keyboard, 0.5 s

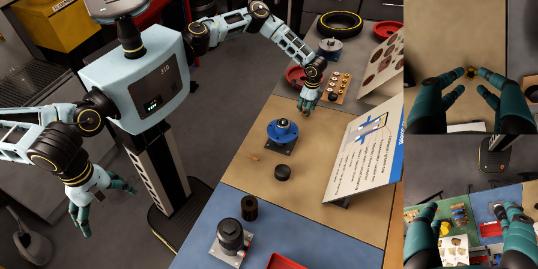R -297 557 295, 0 100 0, 67 0 75, 112, tips 19 -66 131, 19 66 131, -19 66 131, -19 -66 131. L 353 908 897, 0 100 0, 66 0 75, 22, tips 19 20 131, 19 -19 131, -19 -19 131, -19 19 131. Base. Camera 951, -10 75 66, 99 13 0

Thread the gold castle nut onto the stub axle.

L> f22 x12 thumb 0 -7 0 index 0 7 0 middle 0 8 0 ring 0 -9 0
